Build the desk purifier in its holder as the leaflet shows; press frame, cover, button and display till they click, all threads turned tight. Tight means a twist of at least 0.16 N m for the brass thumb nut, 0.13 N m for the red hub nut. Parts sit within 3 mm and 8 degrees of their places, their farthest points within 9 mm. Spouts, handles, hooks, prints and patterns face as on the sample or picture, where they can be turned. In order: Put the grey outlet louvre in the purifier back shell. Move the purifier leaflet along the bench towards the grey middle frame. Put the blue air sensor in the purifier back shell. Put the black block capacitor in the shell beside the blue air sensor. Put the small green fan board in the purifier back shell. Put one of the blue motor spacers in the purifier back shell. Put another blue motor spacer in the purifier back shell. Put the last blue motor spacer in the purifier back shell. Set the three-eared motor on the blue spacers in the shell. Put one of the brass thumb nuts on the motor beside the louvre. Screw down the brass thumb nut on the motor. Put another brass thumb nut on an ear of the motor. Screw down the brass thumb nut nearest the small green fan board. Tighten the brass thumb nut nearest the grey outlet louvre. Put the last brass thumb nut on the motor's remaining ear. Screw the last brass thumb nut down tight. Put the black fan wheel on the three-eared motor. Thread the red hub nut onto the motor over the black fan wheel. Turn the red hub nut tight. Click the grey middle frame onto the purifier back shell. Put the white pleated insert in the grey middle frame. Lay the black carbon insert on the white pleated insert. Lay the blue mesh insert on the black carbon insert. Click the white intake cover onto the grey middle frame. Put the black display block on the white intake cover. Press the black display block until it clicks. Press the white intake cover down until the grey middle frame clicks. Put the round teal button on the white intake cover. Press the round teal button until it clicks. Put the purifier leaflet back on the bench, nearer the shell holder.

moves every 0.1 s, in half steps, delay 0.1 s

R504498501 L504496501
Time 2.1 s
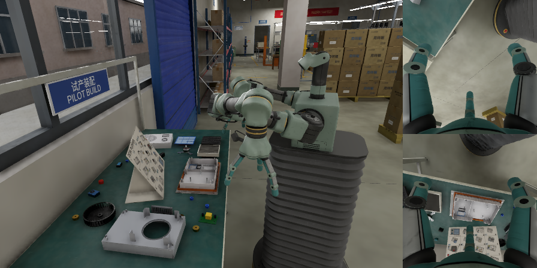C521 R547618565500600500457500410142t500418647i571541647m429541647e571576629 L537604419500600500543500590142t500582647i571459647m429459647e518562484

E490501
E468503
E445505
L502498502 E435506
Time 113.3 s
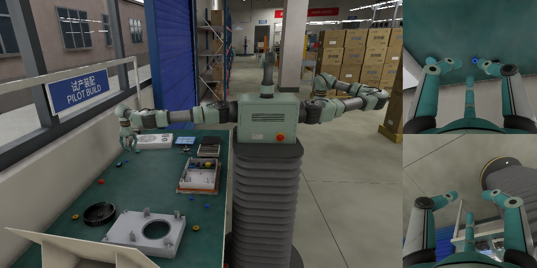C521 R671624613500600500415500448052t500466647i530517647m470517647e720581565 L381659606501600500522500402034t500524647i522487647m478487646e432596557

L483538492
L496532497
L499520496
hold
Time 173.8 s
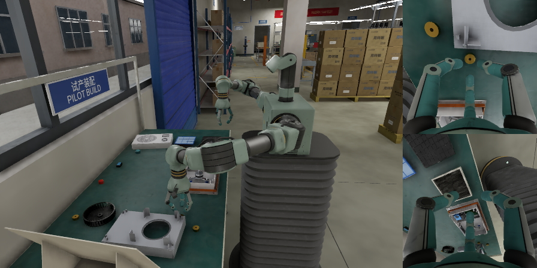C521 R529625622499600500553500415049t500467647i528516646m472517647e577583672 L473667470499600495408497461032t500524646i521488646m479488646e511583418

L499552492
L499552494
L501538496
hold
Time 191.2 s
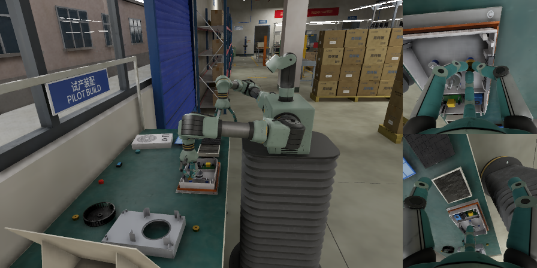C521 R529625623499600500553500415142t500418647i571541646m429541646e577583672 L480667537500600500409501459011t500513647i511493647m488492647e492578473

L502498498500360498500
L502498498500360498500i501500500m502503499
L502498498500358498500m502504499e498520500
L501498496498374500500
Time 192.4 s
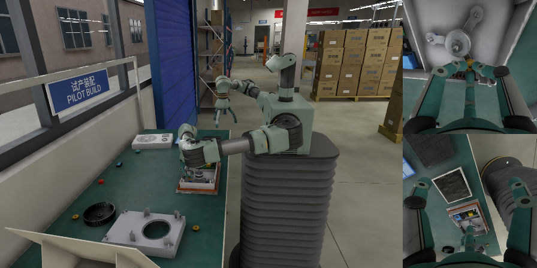C521 R529625622499600500553500415142t500418647i571541646m429541646e577583672 L480668537501600500551500414012t500513647i512493647m488493647e492605467

L503512496500602500500m503504499
L503512496500634500500
L501512496500646500500
L501512496500650500500m504503498
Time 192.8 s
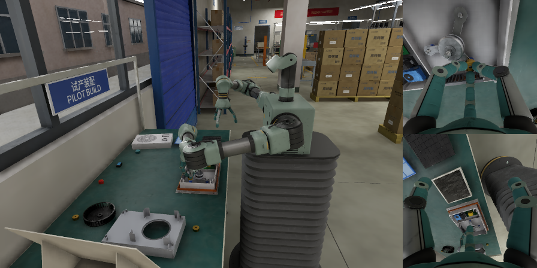C521 R529625623499600500553500415142t500418647i571541646m429541646e577583671 L480668537500600501513501401012t500513646i512493647m487494647e492605467

L501512496500652500500t500501500
L501512496500652500500m504503498
L501512496500652500500m505502499
L501512496500652502500i499500500
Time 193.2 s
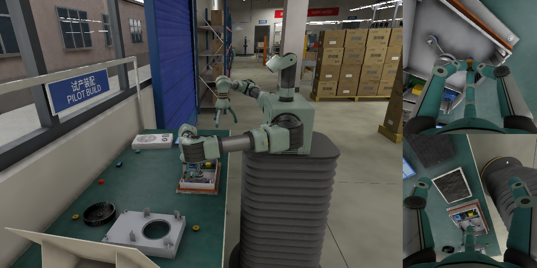C521 R529625623499600500553500415142t500418647i571541646m429541646e577583671 L480668537501600501436501423012t500514646i512493647m487494646e492599468

L501512496500652502500t500500501
L501512496500652502500
L500512496500652500500
L500512496500652500500
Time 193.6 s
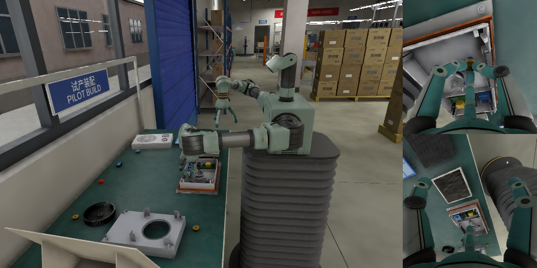C521 R529625622499600500553500415142t500418647i571541646m429541646e576583671 L480668537500600501400500496011t500513646i513493647m488494647e491593469

L500512496500650500500t500501501i498501500
L501512496500650502500m505501498
L502512498500652502500
L502512498500652502500i497501499
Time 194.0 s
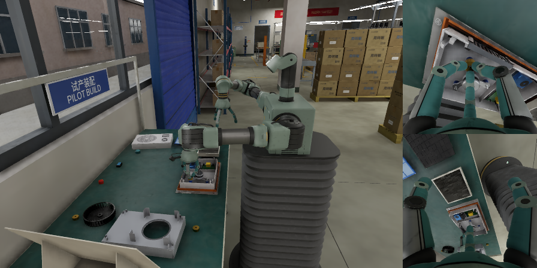C521 R529625622499600500553500415142t500418647i571541646m429541646e576583671 L480668537501600500423500564011t500513647i513493647m488494647e491588470

L502512498500652500500
L502512498500652500500t500502501i497502499
L502512498500652500500
L502512498500652500500
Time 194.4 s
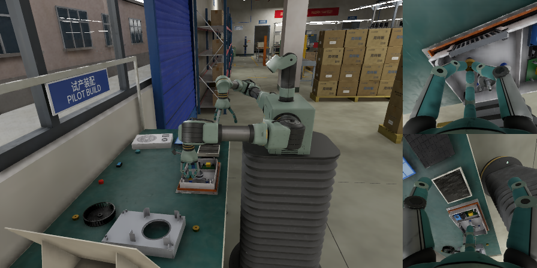C521 R529625622499600500553500415142t500418647i571541646m429541646e577583671 L480668537500600500506500600011t500513647i512492647m488494647e491583472

L502512498502652500500
L502512498502652500500t500503501m506501498
L502512498500652500500
L504510500500652500500i496502499m506500498
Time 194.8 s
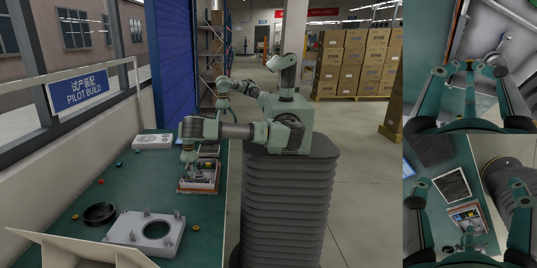C521 R529625622499600500553500415142t500418647i571541646m429541646e577583671 L480668537500600500578499563011t500513647i513493647m488494647e491580473

L504510500500652500500i496502499
L504510500500652500500
L504510498500652500500
L506510497500652500500
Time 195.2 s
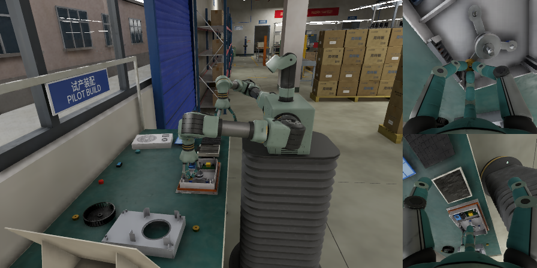C521 R529625623499600500553500415142t500418647i571541646m429541646e577583671 L480668537500600500599500485011t500513647i512493647m488494647e492577475

L506510497500634500500
L506510497500592500500m507499498
hold
hold
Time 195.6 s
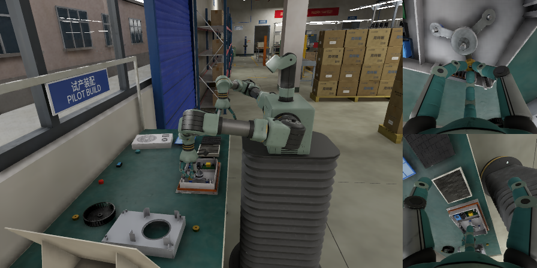C521 R529625623499600500553500415142t500418647i571541646m429541646e577583671 L480668537500600500563500422011t500513647i512493647m488494647e492575476

Li495502498
hold
Lm507498498
L503504496
L503498496500500498500t500503501
L503496496500464498500
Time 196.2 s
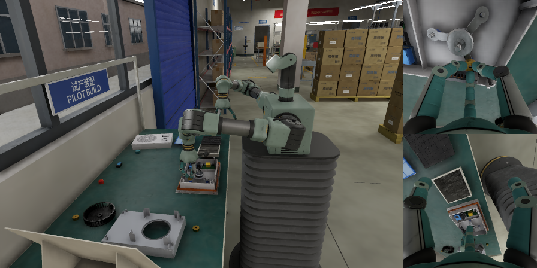C521 R529625623499600500553500415142t500418647i571541646m429541646e577583671 L480668537500600500557500418011t500513646i512493647m488494647e492575476

L504496498500418498500i495503498
L504498498500380500500t500499500
L504498498500360500500
L504498498498354500500t500498499i494501497
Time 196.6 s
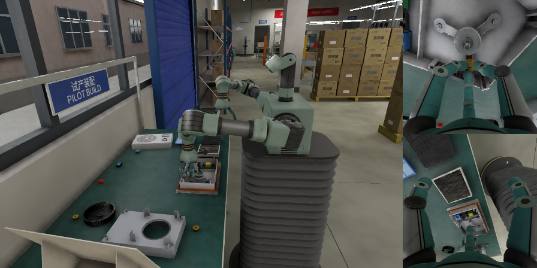C521 R529625623500600500553500415142t500418647i571541646m429541646e577583671 L480668537501600500581500442013t500516647i512495647m490489647e492575475

L504498498500352500500m505504497
L504498498500352500500
L502498498500352500500i494500498m505505497
L504498498500352498500m504506497
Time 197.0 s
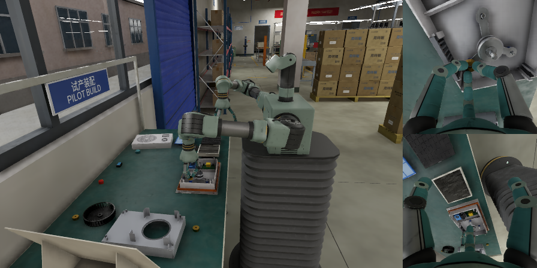C521 R529625623499600500553500415142t500418647i571541646m429541646e577583672 L480668537500600500598500520012t500514646i512495647m490489647e492577474

L504498498500352498500i493500498m504506497
L504498498500352500500i494500498m504507497
L504498500500350500500i494500498
L504498500500350500500i494499498m504507497
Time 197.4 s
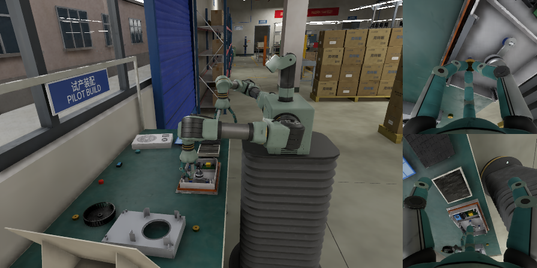C521 R529625622499600500553500415142t500418647i571541646m429541646e577583671 L480668536501600500552499586011t500514646i512494647m489491647e491580473

L504498501500352500500
L502498500500352500500m504507497
L502498502500352500500
L500498502500352500500m504506497
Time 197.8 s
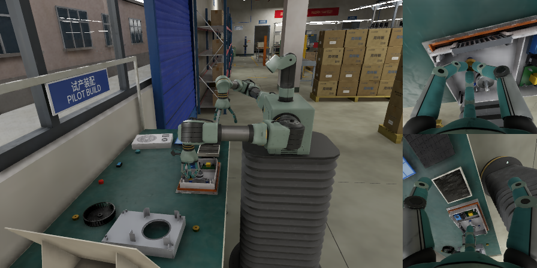C521 R529625622499600500553500415142t500418647i571541646m429541646e577583672 L480668536500600500481500598011t500514646i511493647m488492647e491584471

L500498500500352500500i496501498
L500498500500352500500
L500498500500352500500i497502498
L500498498500352500500
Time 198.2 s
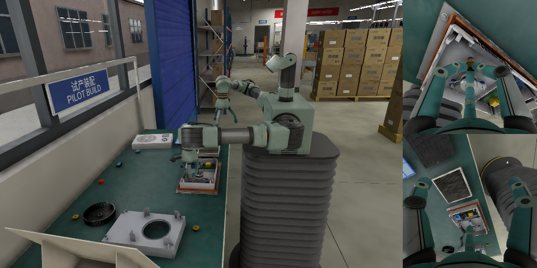C521 R529625623499600500553500415142t500418647i571541646m429541646e577583672 L480668537501600500410501543011t500514646i510492646m488494647e491588470

L500498498500350500500i498502498
L500498496500350500500
L500498496500350500500t500499501
L500498496498352500500i499503499m505504497
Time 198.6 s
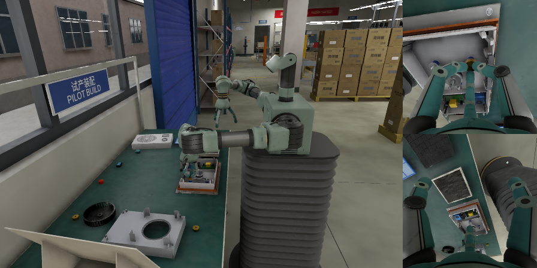C521 R529625623499600500553500415142t500418647i571541646m429541646e577583672 L480668537501600500407501462011t500514646i510492646m488494647e491593469

L500498496498352500500
L501500496498352498500
L501500496500352498500
L503500496500350498500t500499499
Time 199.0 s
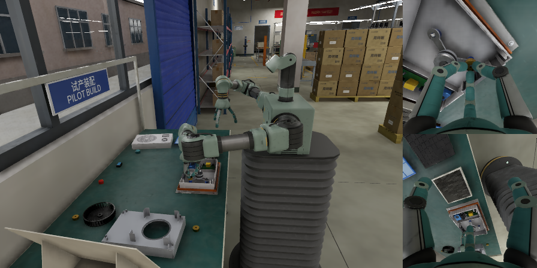C521 R529625623499600500553500415142t500418647i571541646m429541646e577583672 L480667537500600500466500406011t500513647i511493646m488494647e491599468

L503500496500354500500i499503499
L503508496500388500500m505504497e508546499
L505518495500434500500t500499499m505504497e508544501
L505520495e506534503
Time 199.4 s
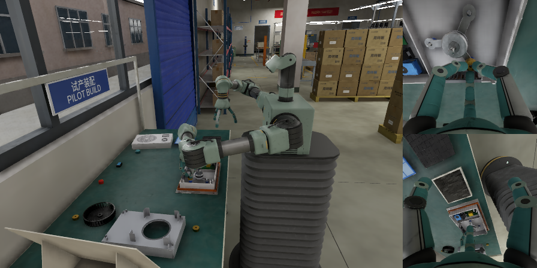C521 R529625623499600500553500415142t500418647i571541646m429541646e577583672 L479667537500600501543500410011t500514647i511494646m489493646e492605467

Li498502500e503518506
L506520497
Lt500501500i499501500m503503498
Lt500497499i495503498m505504498
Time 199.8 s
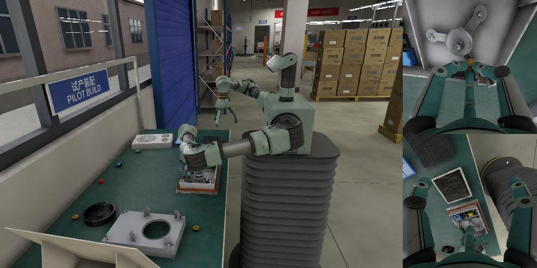C521 R529625622499600500553500415142t500418647i571541646m429541646e577583671 L480668537500600501554501416011t500513646i512494646m489493646e493607467

Lt500493497i491505495m509505495
L506518497500518498500t500489495i485508492m514508492
L506518497500562498500t500486493i482510489m518510489
L506518497500606498500i481510488m519511488
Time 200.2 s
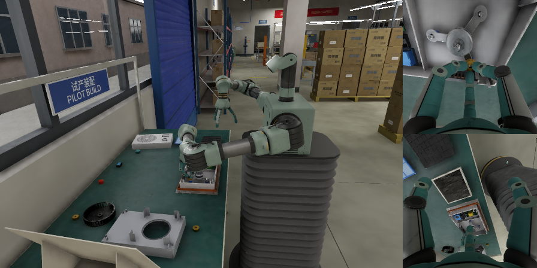C521 R529625622499600500553500415142t500418647i571541646m429541646e577583671 L480668537500600501553501415011t500514646i512494646m488493646e493607467

L506518497498636500500t500485493
L506518497500646500500
L503518496500650500500
L503518496500652500500
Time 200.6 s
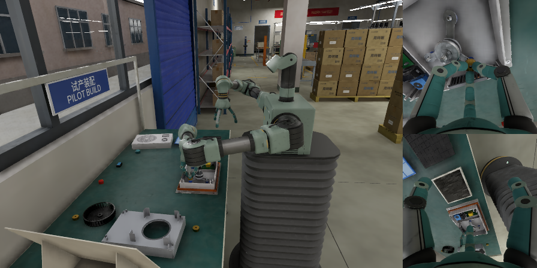C521 R529625623499600500553500415142t500418647i571541646m429541646e577583671 L480668537500600500493500400011t500513646i512494646m488493646e492602468

L503518496500652500500
L503518496500652500500t500486493i482510489m518511489
L502518498500652500500
L502518498500652500500t500487494i483510490m517510490
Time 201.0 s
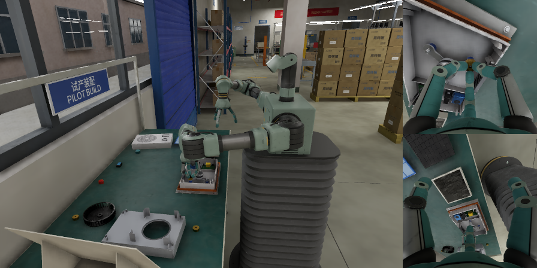C521 R529625622499600500553500415142t500418647i571541646m429541646e577583671 L480668537500600500421500438011t500513646i512493646m488493646e491596468

L502518498500652500500
L502518498500652500500
L500518498502652500500t500488494i484509490m516510490
L500518498502652500500t500489494i484509491m515510491
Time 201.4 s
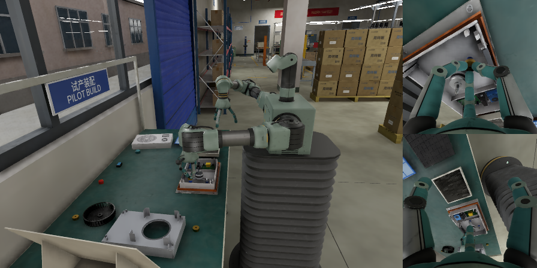C521 R529625622499600500553500415142t500418647i571541646m429541646e576583671 L480668537500600500401500517011t500513646i512493646m489492646e491590470

L502518498502652500500t500490495i485508492m514509492
L502518498502652500500i485509491m514510491
L502518500502652500500
L502518500502652500500
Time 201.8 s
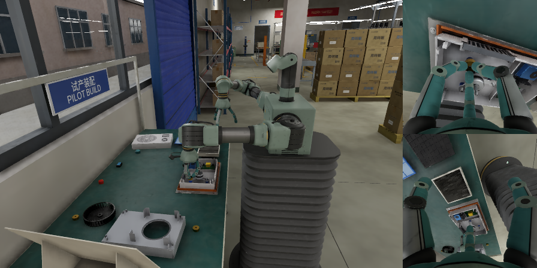C521 R529625622499600500553500415142t500418647i571541646m429541646e577583671 L480668536501600500446500584011t500513646i512493646m489492646e491586471

L502518500502652502500t500488494i483510490m516511490
L502518500502652502500t500487493i482511489m517511489
L502518500502652500500i481511489m518512489
L502518502500652500500
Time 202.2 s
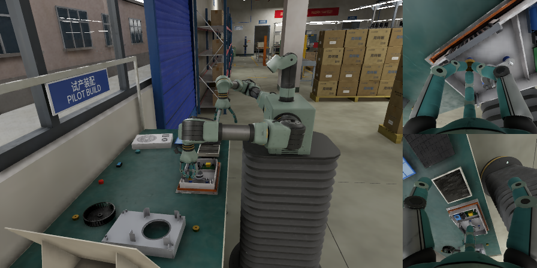C521 R529625622499600500553500415142t500418647i571541646m429541646e577583671 L480668536500600500526500597011t500513646i512493646m489492646e491582472

L502516502500652500500i481511488m519512488
L504516501502652500500
L504516500502652500500
L504516500502652500500
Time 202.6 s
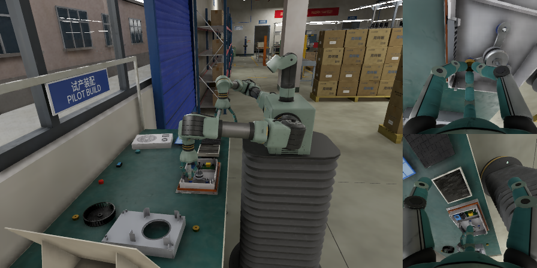C521 R529625622499600500553500415142t500418647i571541646m429541646e577583671 L480668536500600500589500546011t500513646i512493646m488492646e492578474

L504516500502652500500
L506516499502652498500
L506516499500652498500
L506516499500634498500
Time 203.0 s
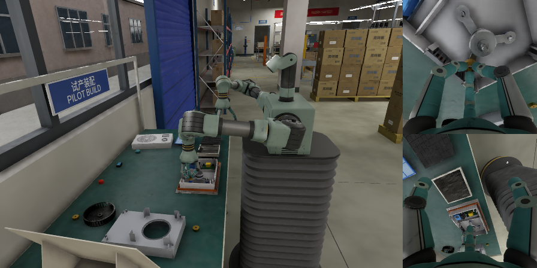C521 R529625623499600500553500415142t500418647i571541646m429541646e577583671 L480668537500600500597500475011t500513646i512493646m488493646e492576475

L506516499500592500500
hold
Lt500485493i481511488
Lt500485492m520512487
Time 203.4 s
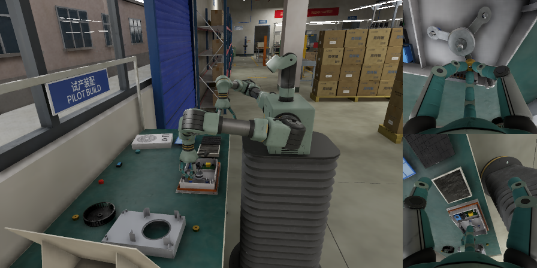C521 R529625623499600500553500415142t500418647i571541646m429541646e577583672 L480668537500600500559500419011t500513646i512493646m488493646e492575476

hold
hold
L506508497
L506500497502500498500
L506496497502468498500
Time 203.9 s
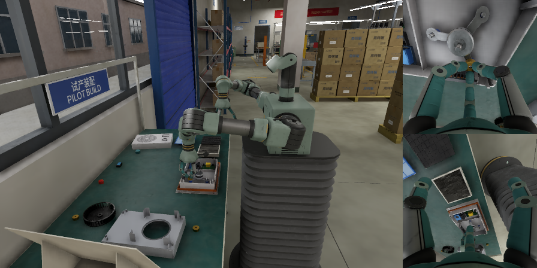C521 R529625622499600500553500415142t500418647i571541646m429541646e577583671 L480668537500600500557500418011t500513646i512493646m488493646e492575477

L506496497500424498500
L506496497500386498500
L506496497500368498500t500486493m519511488
L504496500500362500500
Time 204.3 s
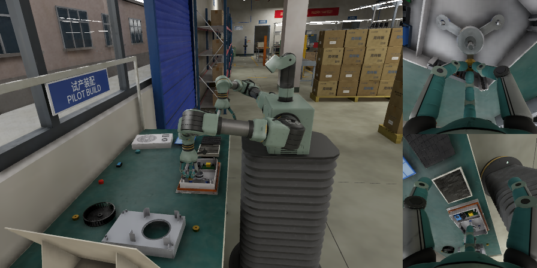C521 R529625623500600500553500415142t500418647i571541646m429541646e577583672 L480668537500600500580500440011t500513646i512493646m489493646e492575476

L504496500500360500500t500487493i482510489m517511489
L504498500500358500500t500488494i483509490m516510490
L504498500500358500500t500489494i484509491m515509491
L502498500500360500500i485508492m514509492
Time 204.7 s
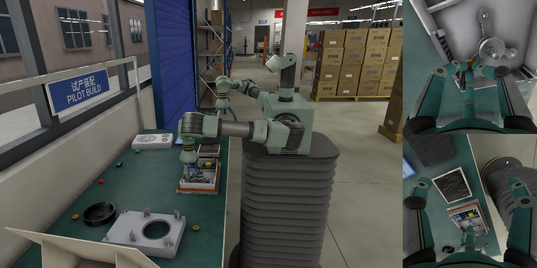C521 R529625622499600500553500415142t500418647i571541646m429541646e577583672 L480668536500600500597500524011t500513646i512493646m489493646e492577475

L502498500500360500500t500490495i486508492
L502498502500360500500t500491495i487507492m513508492
L502498500500358500500t500491496i488507493m512508493
L502498500502358500500t500492496i489506493m511507493
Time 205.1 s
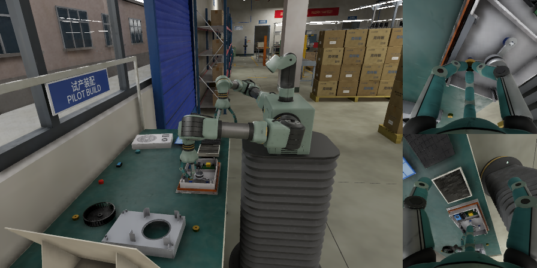C521 R529625622499600500553500415142t500418647i571541646m429541646e577583672 L480668536500600499552500585011t500513646i512493646m488493646e491579473

L500498500502358500500i489506494m511507494
L500498500500360500500t500493496
L500498500500360500500i490506494m510507494
L500498500500360500500t500493497
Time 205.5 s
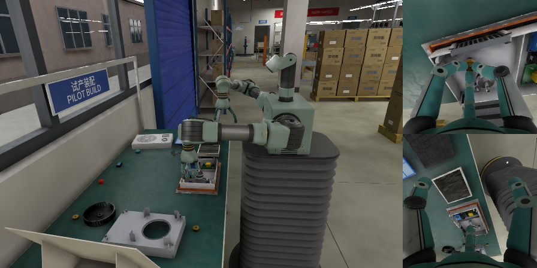C521 R529625623499600500553500415142t500418647i571541646m429541646e577583672 L480668536501600500485500599011t500513646i512493646m489492646e491583472

L500498500500358500500i489506494m511507494
L500498500500358500500
L500498498500358500500
L502498498500360500500t500494497i490506495m509507495
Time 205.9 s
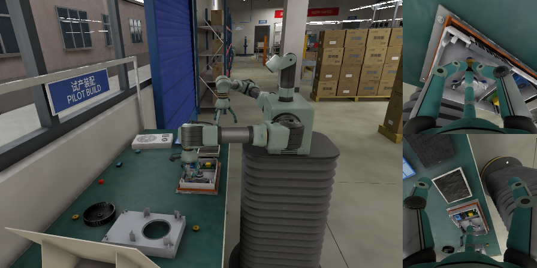C521 R529625623499600500553500415142t500418647i571541646m429541646e577583672 L480668537501600500419501559011t500513646i512493646m489492646e491586471

L502498498500360500500t500495497i491505495m508506495
L502498498498360500500i492505496m507506496
L500500498498362500500t500496498i493504496m507505496
L500508496498394500500t500495498i492504496
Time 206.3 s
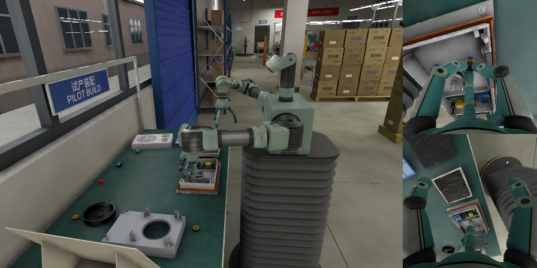C521 R529625623499600500553500415142t500418647i571541646m429541646e577583672 L480668537501600500403501475011t500513646i512493646m489492646e491591469

L501518496500438500500i491505495m508506495
L501520496500474500500t500494497
hold
L501520496t500493496i489506494m510507494
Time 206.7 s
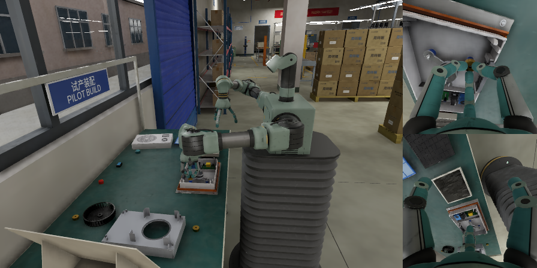C521 R529625623499600500553500415142t500418647i571541646m429541646e577583672 L480668537500600501419500442011t500513646i512493646m489492646e491594469

Lt500490495i485508492m514509492
Lt500487493i482510489m517512489
Lt500484492i479512486m520513486
L501520496500518500500i478512486m521514486
L501520496500558500500t500484491
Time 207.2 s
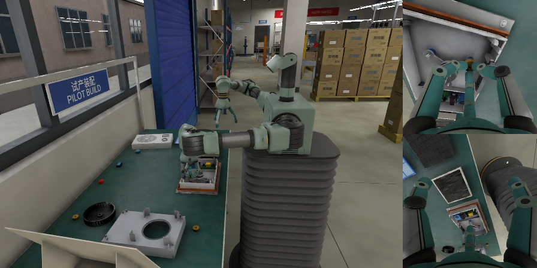C521 R529625622499600500553500415142t500418647i571541646m429541646e576583671 L480668537500600501420501440011t500513645i512494646m489492646e491594469

L501520496500600500500
L501520496500630500500
L501520496500640500500
L500520496500644500500
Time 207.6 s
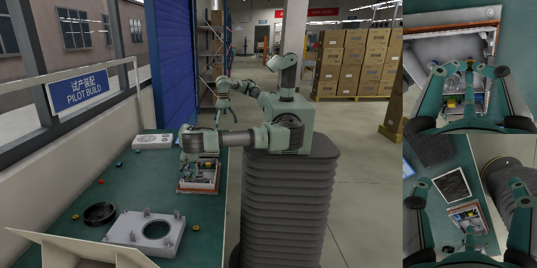C521 R529625622499600500553500415142t500418647i571541646m429541646e576583671 L480668537500600501402501478011t500513645i512493646m489492646e491591469

L500520496500644500500
L500520496500644502500
L500520498500644502500
L500520498500644502500
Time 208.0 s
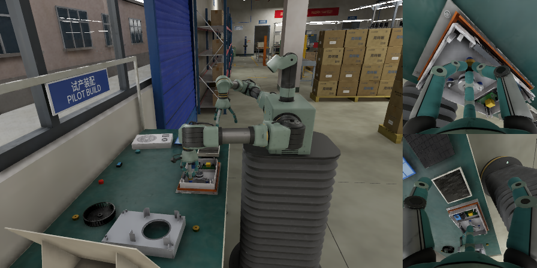C521 R529625622499600500553500415142t500418647i571541646m429541646e576583671 L480668537501600500416501554011t500513645i512493646m489492646e491587471

L500520498500644500500
L500520498502644500500
L502518498502644500500
L502518498502646500500
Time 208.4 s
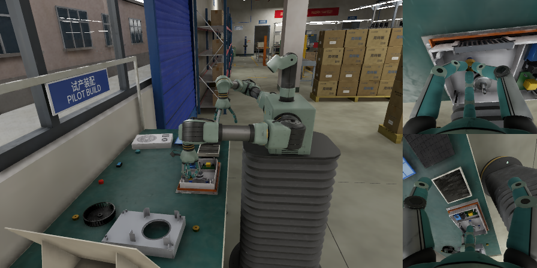C521 R529625622499600500553500415142t500418647i571541646m429541646e576583671 L480668537501600500469500595011t500513645i512493646m489492646e491583472

L502518500502646502500
L502518500502646500500
L502518500502644500500
L502518500502644500500
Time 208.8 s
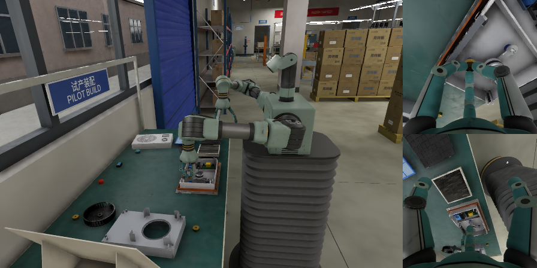C521 R529625622499600500553500415142t500418647i571541646m429541646e576583671 L480668536500600500547500589011t500513645i512493646m489492646e491580474

L504518500502644500500
L504518500502644500500
L504518500502644500500
L506518499502644500500
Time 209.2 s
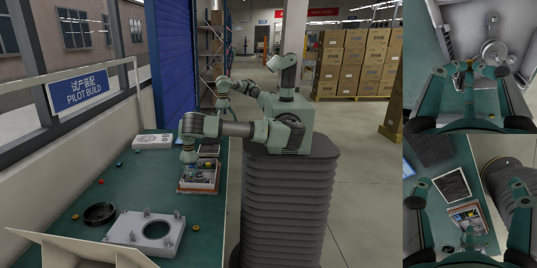C521 R529625622499600500553500415142t500418647i571541646m429541646e577583671 L480668537500600500598500520011t500513646i512494646m488493646e492577475

L506518497502644498500
L506518497500644498500
L506518497500628498500
L506518497500588500500
